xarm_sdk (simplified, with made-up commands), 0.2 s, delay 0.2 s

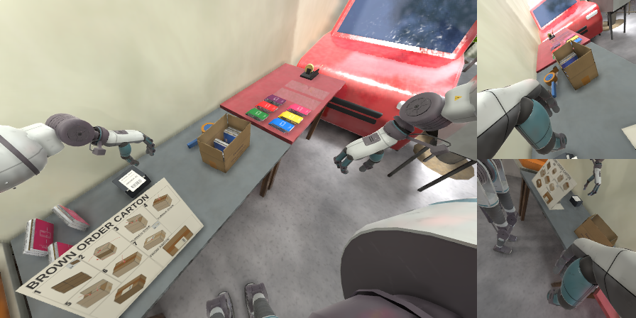R 347 -528 272, -7 -24 -97, 36 90 -25, 37, tips 21 29 153, 29 86 154, 6 86 154. L 644 272 230, -2 3 -100, -70 72 3, 50, tips 21 -23 153, 30 -93 154, 6 -93 154. Base. Head -14 52. Camera 116 -18 771, 60 -15 -78, -25 -97 0
right.set_servo_cartesian([346.8, -528.4, 271.5, -165.5, 1.4, 158.8])
right.set_gripper_position(263)
right.move_thumb(21.4, 29.1, 153.3)
right.move_index(29.3, 86.1, 154.1)
right.move_middle(5.7, 86.4, 154.2)
left.set_servo_cartesian([644.4, 272.5, 230.0, 178.1, 0.1, -135.8])
left.set_gripper_position(355)
left.move_thumb(21.4, -23.2, 152.8)
left.move_index(29.8, -93.2, 154.4)
left.move_middle(5.6, -93.5, 154.0)
base.move(0.0, 0.0, 0.0)
head.move(-14.4, 51.7)

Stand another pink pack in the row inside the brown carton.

right.set_servo_cartesian([347.0, -528.4, 271.5, -165.4, 1.4, 158.8])
right.set_gripper_position(262)
right.move_thumb(21.7, 29.4, 153.3)
right.move_index(29.3, 86.2, 154.1)
right.move_middle(5.7, 86.5, 154.1)
left.set_servo_cartesian([614.0, 369.6, 218.8, 178.3, -0.1, -135.2])
left.set_gripper_position(353)
left.move_thumb(21.5, -22.9, 152.8)
left.move_index(29.8, -93.2, 154.3)
left.move_middle(5.6, -93.6, 154.0)
base.move(0.1, -0.1, 0.0)
head.move(-14.5, 51.7)
